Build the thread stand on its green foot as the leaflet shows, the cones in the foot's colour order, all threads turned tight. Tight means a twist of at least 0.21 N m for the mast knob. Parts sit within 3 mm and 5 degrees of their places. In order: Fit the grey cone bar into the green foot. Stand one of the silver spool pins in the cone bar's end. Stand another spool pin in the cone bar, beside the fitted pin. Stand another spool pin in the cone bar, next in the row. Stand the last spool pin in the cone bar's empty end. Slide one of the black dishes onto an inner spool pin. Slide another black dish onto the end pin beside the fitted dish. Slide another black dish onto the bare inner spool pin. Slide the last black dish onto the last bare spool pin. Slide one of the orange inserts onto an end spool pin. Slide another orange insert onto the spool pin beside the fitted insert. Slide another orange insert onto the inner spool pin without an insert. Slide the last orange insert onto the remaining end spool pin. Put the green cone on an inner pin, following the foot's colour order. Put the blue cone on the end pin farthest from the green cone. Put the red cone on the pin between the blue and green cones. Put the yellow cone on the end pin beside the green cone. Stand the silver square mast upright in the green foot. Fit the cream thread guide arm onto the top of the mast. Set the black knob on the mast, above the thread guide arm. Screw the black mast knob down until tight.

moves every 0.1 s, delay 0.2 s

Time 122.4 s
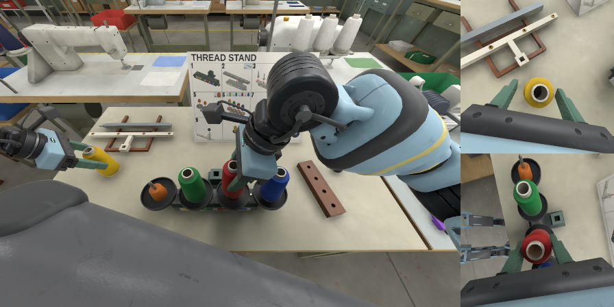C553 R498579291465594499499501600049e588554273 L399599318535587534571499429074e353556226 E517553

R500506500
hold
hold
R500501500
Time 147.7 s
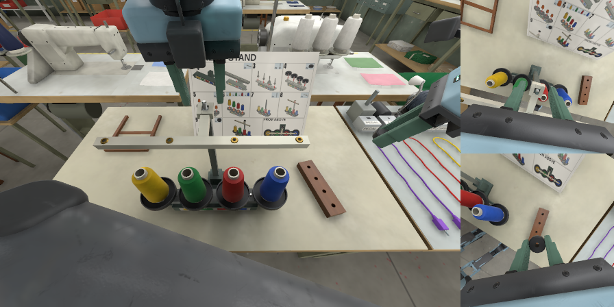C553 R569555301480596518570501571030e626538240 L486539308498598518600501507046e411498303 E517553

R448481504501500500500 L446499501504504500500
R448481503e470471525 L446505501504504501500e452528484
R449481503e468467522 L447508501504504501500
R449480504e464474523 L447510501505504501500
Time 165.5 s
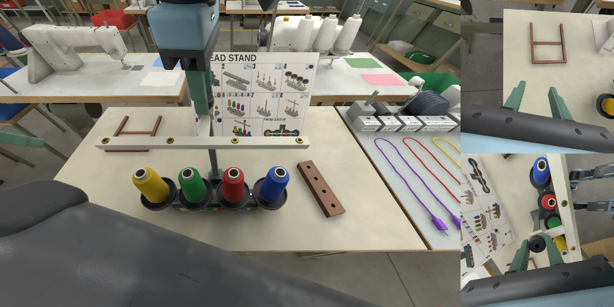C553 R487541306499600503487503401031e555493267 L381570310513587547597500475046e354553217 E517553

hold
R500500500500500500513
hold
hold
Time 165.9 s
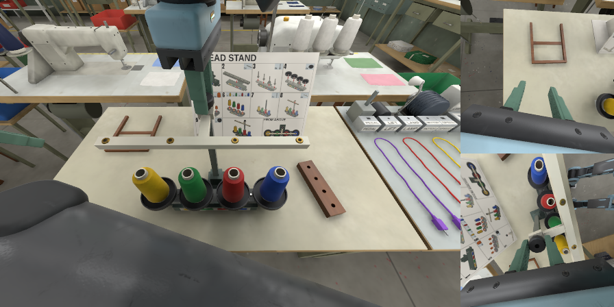C553 R487541306500600503486503401031e555493267 L381570310513587547597500475046e354553217 E517553

hold
R500500500500497500500
R500500500500479500500
R500500500500457499500
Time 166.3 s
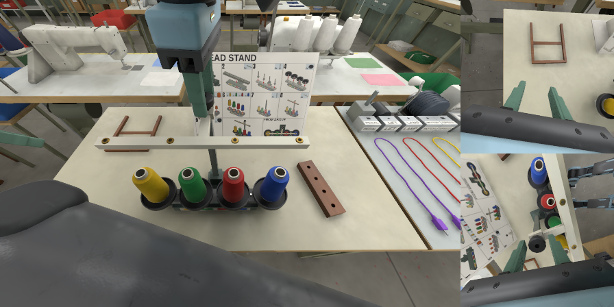C553 R487541306500600503486503401044e555493267 L381570310513587547597500475046e354553217 E517553

R500500500500447499500
R500500500500445499500
R500500501500445499500
R500500501500445499500
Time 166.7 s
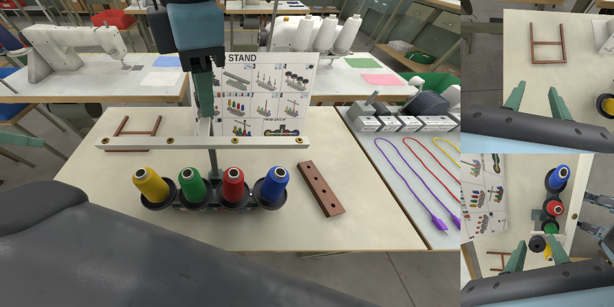C553 R487541306500600502538502408044e556497269 L381570310513587547597500475046e354553217 E517553

R500501500501444499500
R500501500501444499500
R501500500500445499500
R500500500500445499500
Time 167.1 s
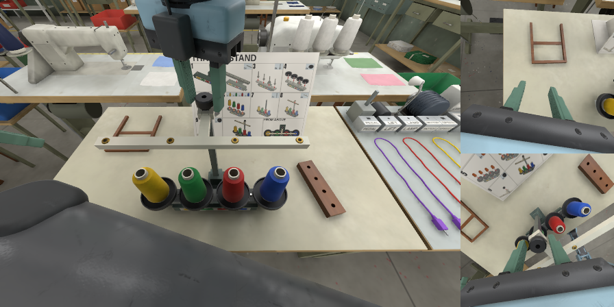C553 R487541306499600502594501467044e556502272 L381570310513587547597500475046e354553217 E517553

R500500500500446499500
R500500500500447499500e500499499
R500500500500446499500
R500499500501445499500e500502501
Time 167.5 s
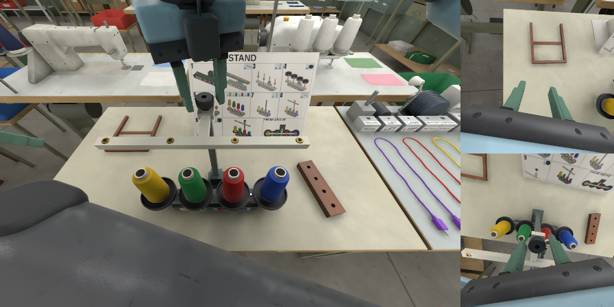C553 R487541306499600502588500547044e556506274 L381570310513587547597500475046e354553217 E517553

R500500500501445499500e500497499
R500500500500446499500
R500500500500447499500e500502501
R500500500500447499500e500497499
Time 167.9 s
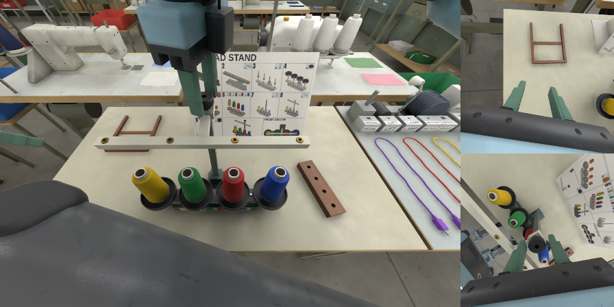C553 R487541306499600503525498597044e556505273 L381570310513587547597500475046e354553217 E517553

R500500500500448499500
R500500500500447499500e500503501
R500500500500447499500e499497499
R500500500501447499500
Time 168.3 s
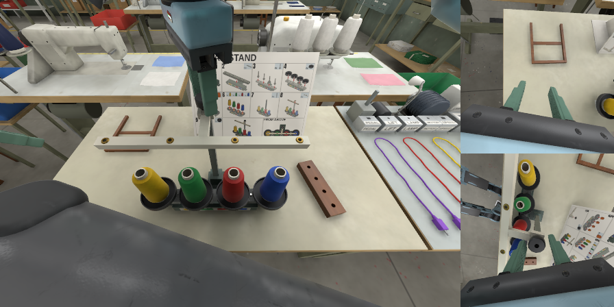C553 R487541306499600502448498586044e556505274 L381570310513587547597500475046e354553217 E517553

R500500500501447499500e500500500
R500500500500448499500e500496498
R500500500500456499500
R500500500500476499500
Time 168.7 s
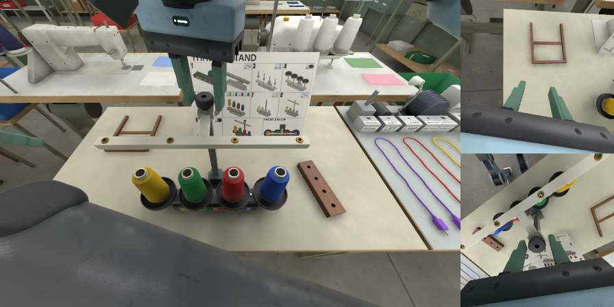C553 R487541306499600503403499522044e556505274 L381570310513587547597500475046e354553217 E517553

hold
R500500501500499500500
hold
hold
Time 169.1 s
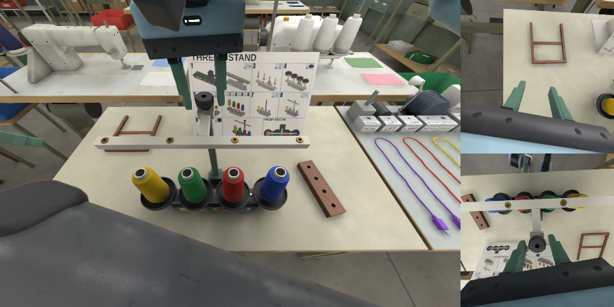C553 R487541306499600502402500481044e556505273 L381570310513587547597500475046e354553217 E517553

R500500500500500500470
hold
hold
hold
R500500500500509500500
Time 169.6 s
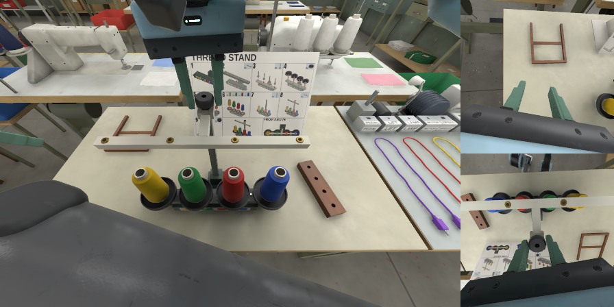C553 R487541306499600502402500481029e556505273 L381570310513587547597500475046e354553217 E517553

R500500499500531501500
R500500499500548501500
R500500500500554501500e500488494
R500500500499555501500
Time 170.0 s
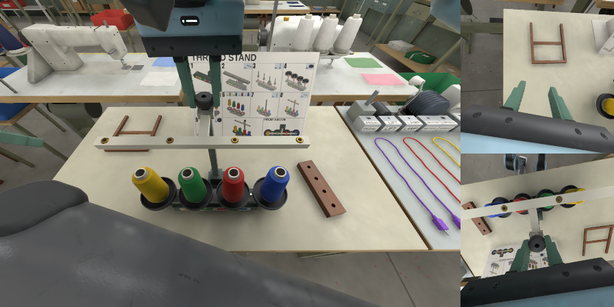C553 R487541306499600502400499502029e556505273 L381570310513587547597500475046e354553217 E517553

R500500499499556501500
R500500499500556501500
R500500499499556502500e499487493
R499500500499556502500
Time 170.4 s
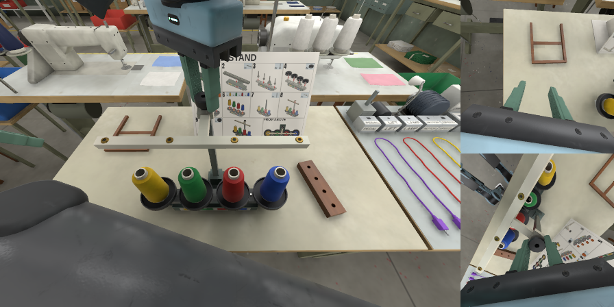C553 R487541306500600503434498575029e556500271 L381570310513587547597500475046e354553217 E517553

R499500499499555501500
R499500499499555501500
R500500499500553502500e500497499
R500500500500551502500e501502502
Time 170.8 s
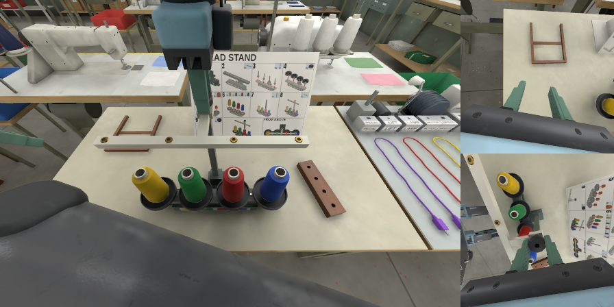C553 R487541306500600503511497599029e555495268 L381570310513587547597500475046e354553217 E517553

R500500500499550502500e501503502
R499500500499551502500
R499500500500551501500e500500500
R499500500500551501500e501503502
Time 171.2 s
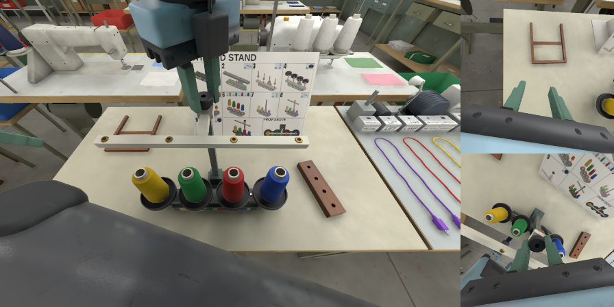C553 R487541306500600503578499562029e555494267 L381570310513587547597500475046e354553217 E517553

R500500500500550502500e502503502
R500500500500550502500
R500500500500551502500e501499500
R500500500500551501500
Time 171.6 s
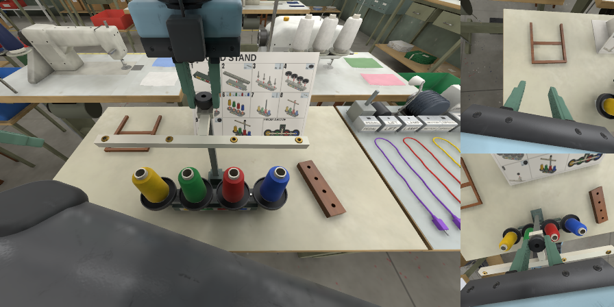C553 R487541306500600502600500491029e555494267 L381570310513587547597500475046e354553217 E517553

R500500500500550501500e501502501
R500500500500551501500
R500500500500550501500e501503502
R500500500500551501500
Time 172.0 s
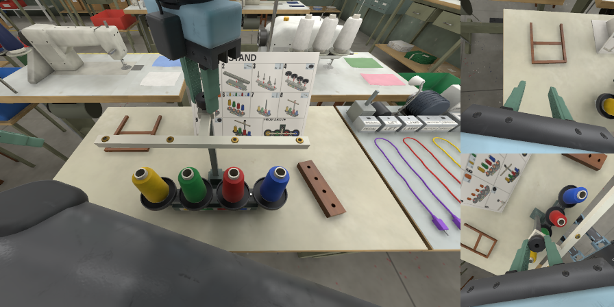C553 R487541306500600502565502424029e555494267 L381570310513587547597500475046e354553217 E517553

R500500500500548501500e501501501
R500500500500532501500
hold
R500500500500502500500
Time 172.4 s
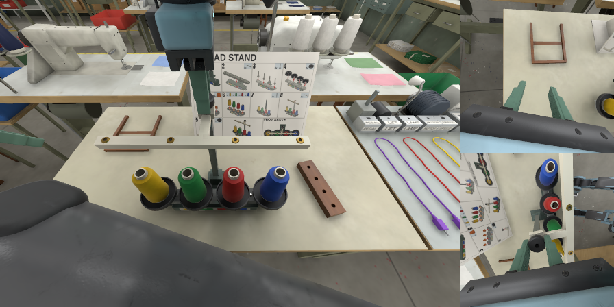C553 R487541306500600503491502400029e555494267 L381570310513587547597500475046e354553217 E517553

hold
R500500500500500500515
hold
hold
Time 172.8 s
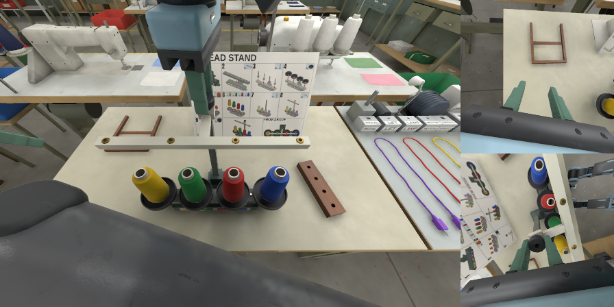C553 R487541306500600503486502401029e555494267 L381570310513587547597500475046e354553217 E517553

hold
R500500500500498500500
R500500500500479500500
R500500500500457499500
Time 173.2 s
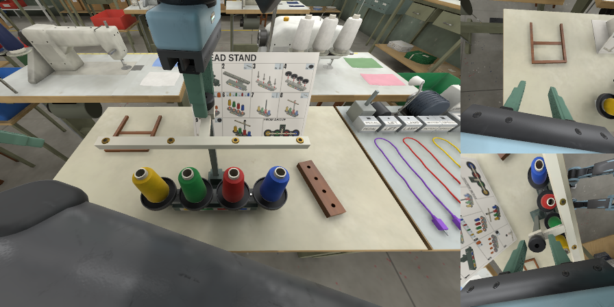C553 R487541306500600503486502401044e555494267 L381570310513587547597500475046e354553217 E517553

R500500501500447499500
R500500501500444499500
R500500500501444499500
R500500500501443499500
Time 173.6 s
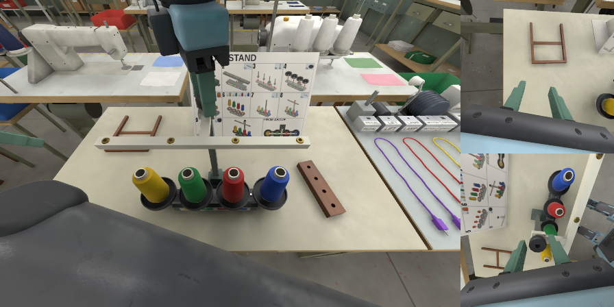C553 R487541306499600502547502412044e556498269 L381570310513587547597500475046e354553217 E517553

R501500500500444499500
R500500500500445499500
R500501500500443499500
R500500500501444499500
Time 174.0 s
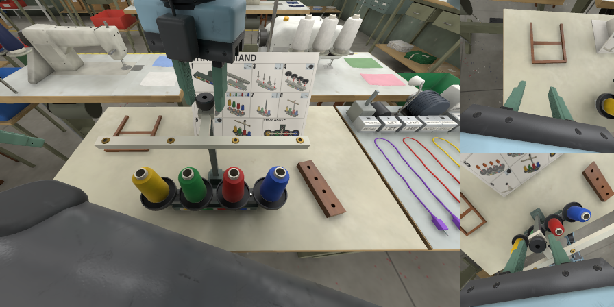C553 R487541306499600502597501477044e556503272 L381570310513587547597500475046e354553217 E517553

R500500500501446499500e500500500
R500500500500448499500
R500500500500449499500
R500500500500449499500e500497499
